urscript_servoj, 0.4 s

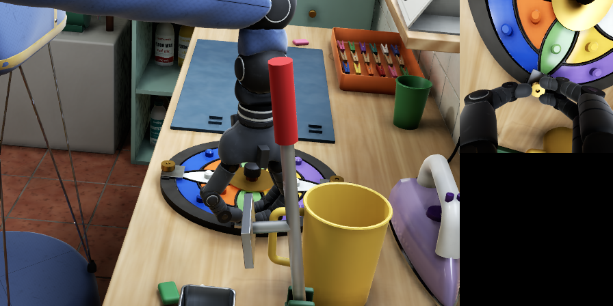R joints 107 62 -113 95 -81 7 94, 746 -547 865, 0 0 -100, 89 46 0, 11, tips 0 -19 158, 15 14 160, -15 16 160. Torso joints 611. Base. Camera 869 -1579 1522, -14 88 -46, 98 19 7
servoj([1.8676, 1.0811, -1.9775, 1.6530, -1.4206, 0.1216, 1.6411])
rq_move(237)
set_thumb([0.000, -0.019, 0.158])
set_index([0.015, 0.014, 0.160])
set_middle([-0.015, 0.016, 0.160])
set_torso([0.611])
set_base([0.000, 0.000, 0.0000])

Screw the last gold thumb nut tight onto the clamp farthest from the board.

servoj([1.8259, 1.0878, -1.9191, 1.6481, -1.4418, 0.1073, 2.4046])
rq_move(255)
set_thumb([0.000, -0.014, 0.156])
set_index([0.015, 0.011, 0.158])
set_middle([-0.015, 0.012, 0.158])
set_torso([0.613])
set_base([0.000, 0.000, -0.0001])
